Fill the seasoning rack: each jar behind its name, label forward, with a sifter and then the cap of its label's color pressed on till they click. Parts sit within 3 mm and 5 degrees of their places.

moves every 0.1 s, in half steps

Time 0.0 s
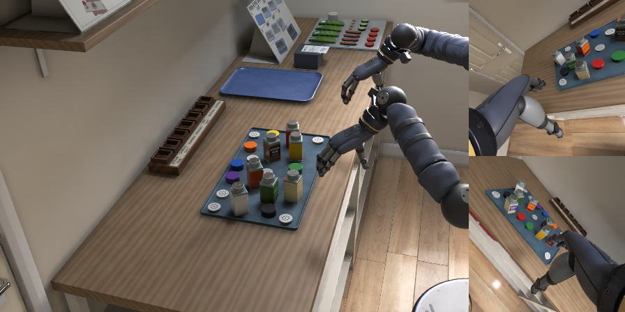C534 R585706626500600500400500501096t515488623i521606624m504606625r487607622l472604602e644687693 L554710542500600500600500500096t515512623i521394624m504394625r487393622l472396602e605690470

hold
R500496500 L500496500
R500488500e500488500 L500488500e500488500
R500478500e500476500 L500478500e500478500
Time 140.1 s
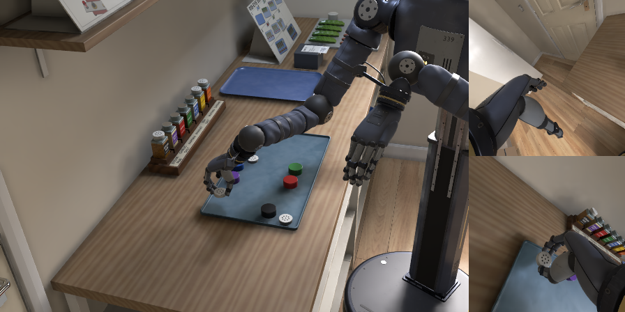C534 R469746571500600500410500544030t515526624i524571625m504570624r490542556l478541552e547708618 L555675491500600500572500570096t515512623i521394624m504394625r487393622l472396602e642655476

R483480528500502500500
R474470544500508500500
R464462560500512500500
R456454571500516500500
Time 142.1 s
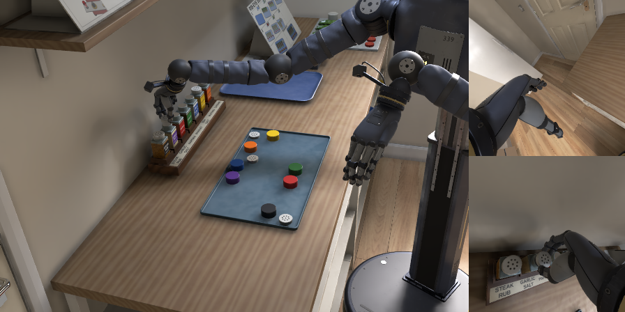C534 R424721644500600500441500581030t515526624i524571625m506570624r490543556l478542551e519681638 L555675491500600500572500570096t515512623i521394624m504394625r487393622l472396602e642655476

hold
hold
hold
R500508498
R500516498
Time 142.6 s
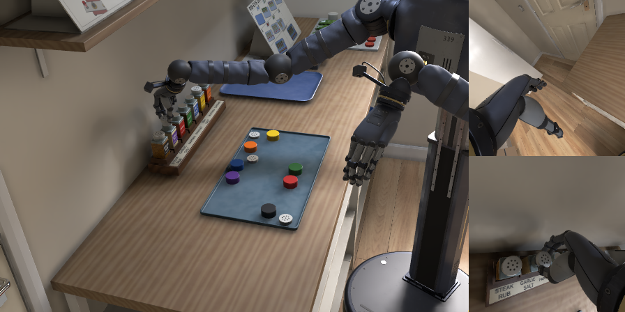C534 R424722644500600500441500581030t515526624i524571625m506570624r490543556l478542551e519680638 L555675491500600500572500570096t515512623i521394624m504394625r487393622l472396602e642655476

R500518500
R500518500
R500516500
R500516500
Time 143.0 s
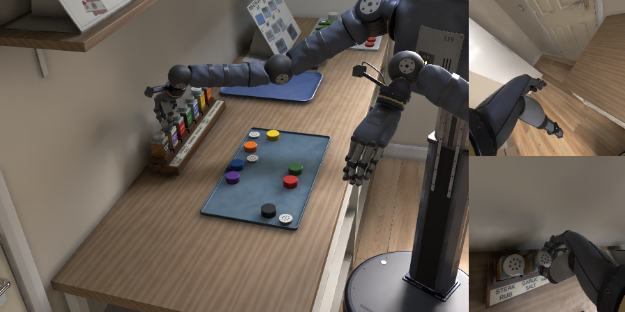C534 R424725644500600500441500581030t515526624i524571625m506571624r490543556l478542551e519681637 L555675491500600500572500570096t515512623i521394624m504394625r487393622l472396602e642655476

R500522500
R500524500
R502528500
R500534500
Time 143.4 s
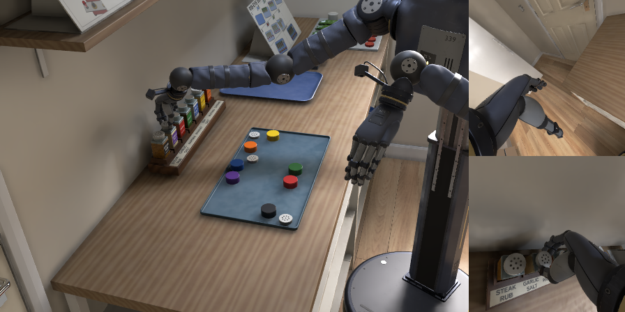C534 R424727644498600500441499581030t515526624i524571625m506570624r490543556l478542551e519681637 L556674491500600500572500570096t515512623i521394624m504394625r487393622l472396602e642655476

hold
Rt505543479i497478493m500480492
hold
hold
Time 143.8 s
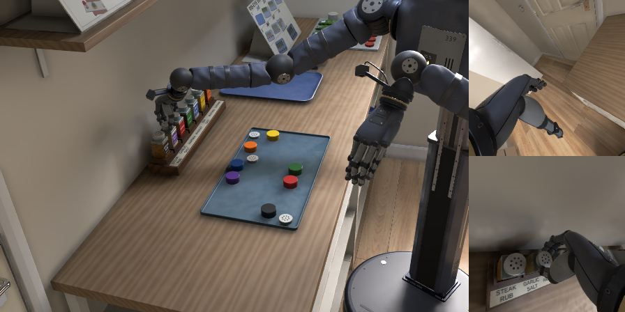C534 R424727644498600500441499581030t515526624i525570625m506570624r490543556l478542551e519681637 L556674491500600500572500570096t515512623i521394624m504394625r487393622l472396602e642655476

R500514500t502524493i498489497m500489497
R500502500t501500500i499500500m500499500
R498500500t500498500i499501500m499501500
R500500500t500498500i500502500m500502500
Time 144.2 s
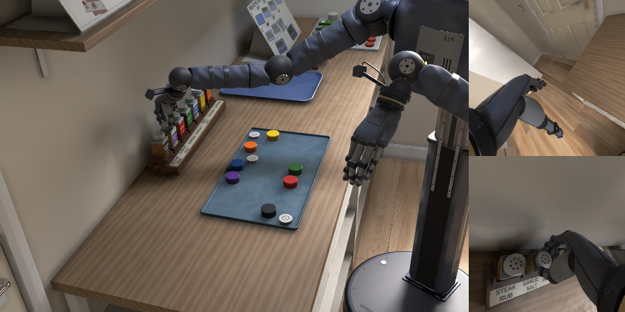C534 R424727644499600500441500581034t515523624i524572625m506571624r490543556l478542551e519681637 L555675491500600500572500570096t515512623i521394624m504394625r487393622l472396602e642655476

Rt500498500i500504500m500503500
R502494500t500491500i500508500m500508500r500499502l500499501
R500480498t500491500i499508500m500510501r500497503l501497503
R503466495t500494500i499504500m500506501r500499505l501498505
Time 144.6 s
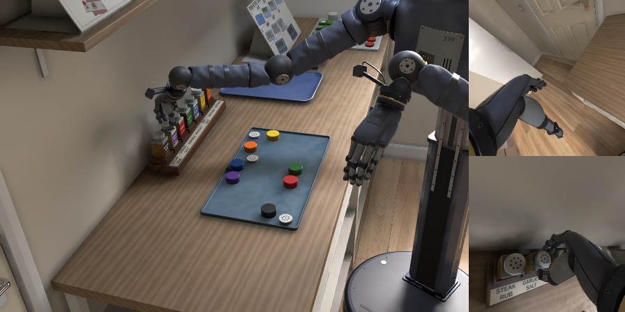C534 R424725644500600500441500581048t515516624i524579625m506579624r490542558l478540552e519681637 L555675491500600500572500570096t515512623i521394624m504394625r487393622l472396602e642655476

R522464477500494500500i499500500m500500501r500499503l500499503
R542470455500486500500t500497500i500502500m500501500r500500502l500500502
R561476438500480498500r500500504l500500502e538552517
R571482425500478498500e539552515
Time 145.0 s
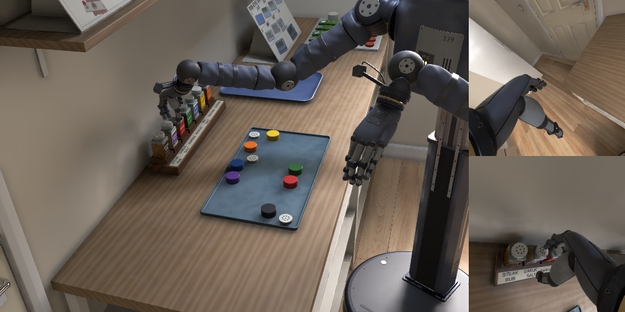C534 R430719637499600500436500577053t515513624i524581625m506581625r490541561l478539555e524689640 L555675491500600500572500570096t515512623i521394624m504394625r487393622l472396602e642655476

R575496421500476498500e542550504
R573510421500476498500r500500502l501500502e542546498
R571520422500476500500
R573528421500476500500
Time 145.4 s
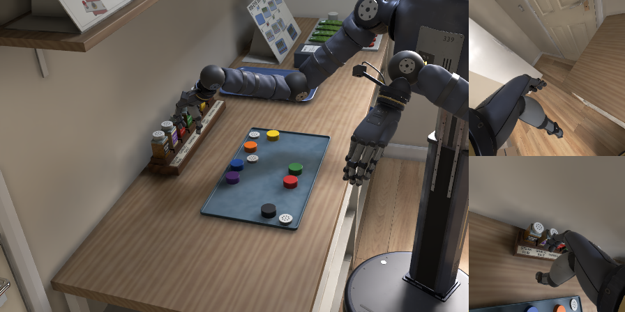C534 R448719618499600500422499562056t515512624i524582625m506583625r490541565l479539558e534699640 L555675491500600500572500570096t515512623i521394624m504394625r487393622l472396602e642655476

R571530423500476498500r500499501l500500501
R571532425500478498500l500500501
R571532425500478498500
R569532424500476498500
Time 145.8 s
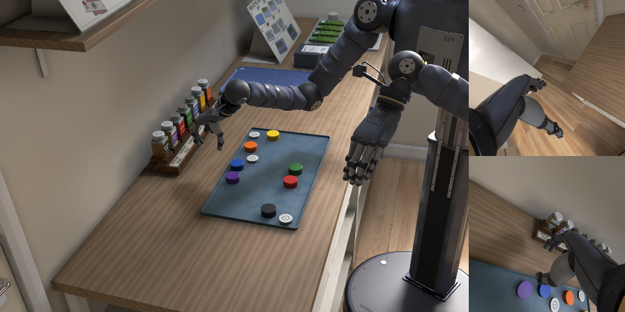C534 R463726602500600500412500548056t514511624i524582625m506583625r490540566l479539559e544707638 L555675491500600500572500570096t515512623i521394624m504394625r487393622l472396602e642655476

R569530424500476500500e535522493
R569530424500476500500e533520494
R571532425500478498500e534520487
R571532425500478498500
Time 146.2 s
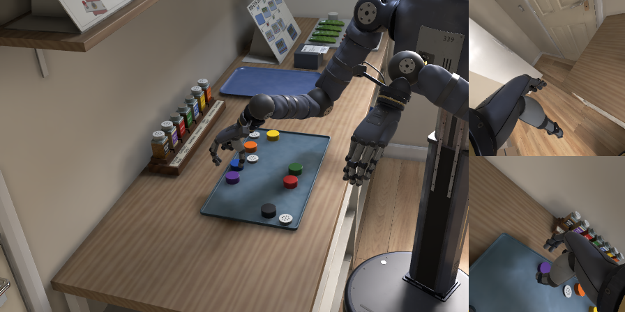C534 R478733585500600500405500532056t515511624i524582625m506583625r490540566l479539559e551712636 L555675491500600500572500570096t515512623i521394624m504394625r487393622l472396602e642655476

R569532426500476500500
R569530424498476500500
R566530429498482500500
R561528434500488498500
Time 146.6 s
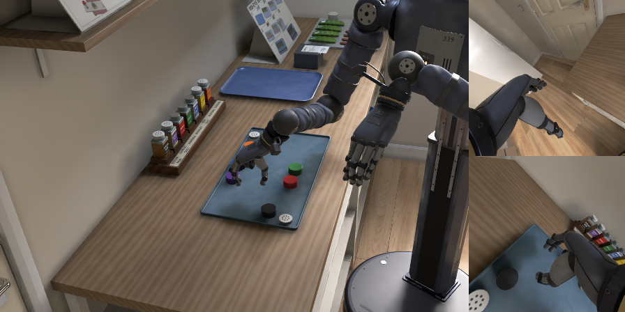C534 R494740569499600500401499516056t515511624i524582625m506583625r490540566l479539559e559716631 L555675491500600500572500570096t515512623i521394624m504394625r487393622l472396602e642655476

R553522445500494498500e518506474
R542516455e503502485
R529512468e495498493
R517508481e493496495
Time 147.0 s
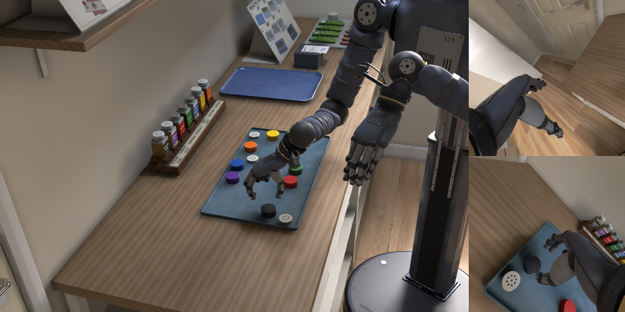C534 R503744559500600500401500513056t515511624i524582625m506583625r490540566l479539559e560716627 L555675491500600500572500570096t515512623i521394624m504394625r487393622l472396602e642655476

R509504492500500500500e496498499
R504502497
R500500500
hold
R500502500
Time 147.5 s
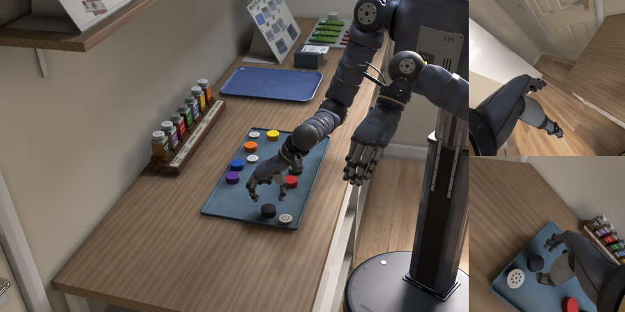C534 R504744557500600500401500513056t515511624i524582625m506583625r490540566l479539559e560716627 L555675491500600500572500570096t515512623i521394624m504394625r487393622l472396602e642655476

R500520500
R500538500
R500542500
R500538502t500503500i500497500m500497500
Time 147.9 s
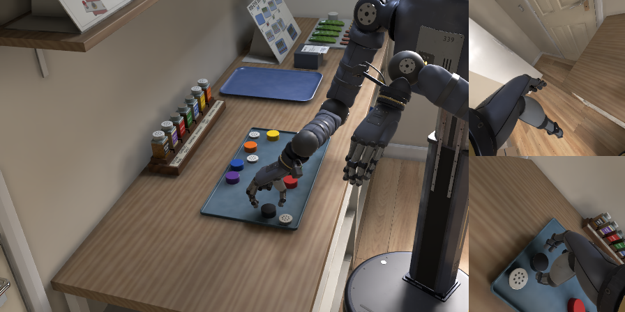C534 R504751557500600500401500513056t515511624i524582625m506583625r490540566l479539559e561717627 L555675491500600500572500570096t515512623i521394624m504394625r487393622l472396602e642655476

R500526502t501511500i500495500m500495500r500500499l500500499
R500512500t500502500i500498500m500497500r499500500l501500500
Rt501512499i499494500m500494499r500500499l500500499
Rt500496500i500501500m500501500r500500501l500500501
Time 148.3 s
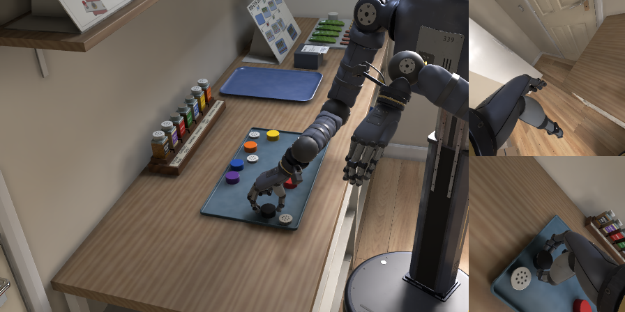C534 R504754558500600500401500513045t515518624i524578625m506578625r490540566l479539559e562717628 L555675491500600500572500570096t515512623i521394624m504394625r487393622l472396602e642655476

Rt500502500i500497500m500497500
Rt500497500i501500500m500490500
Rt500499500i500501500
Rt500507500i500497500m500498500r500500499
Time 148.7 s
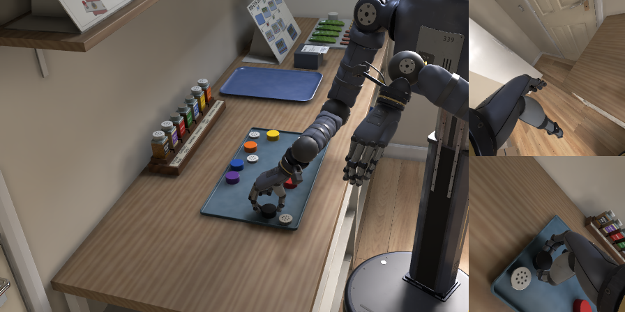C534 R504754557500600500401500513042t515517624i524577625m506573625r490540567l479539560e562717628 L555675491500600500572500570096t515512623i521394624m504394625r487393622l472396602e642655476

Rt502528494i499487498m500495497r500500497l500500498
Rt504544484i498479495m500487494l501500497
R500498500t504544481i498478494m500479491r500500497
R500490500t503537486i497479495m500479493r500500497l501501497
